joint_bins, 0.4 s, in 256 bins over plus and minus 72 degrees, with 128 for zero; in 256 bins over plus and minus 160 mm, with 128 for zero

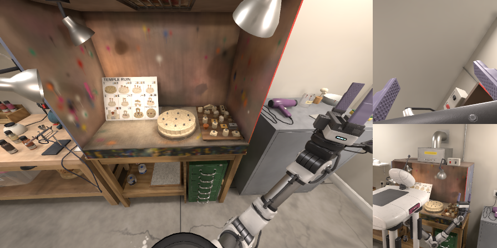R joints 55 36 5 107 -16 30 121, 520 -430 1273, 14 -7 99, 74 -65 -15, 110. Torso joints 576. Base. Head -2 36. Camera 257 -3 1383, 80 -3 -59, -4 -100 0

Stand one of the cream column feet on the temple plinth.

179 143 81 131 91 131 181 255 126 128 128 128 128 128
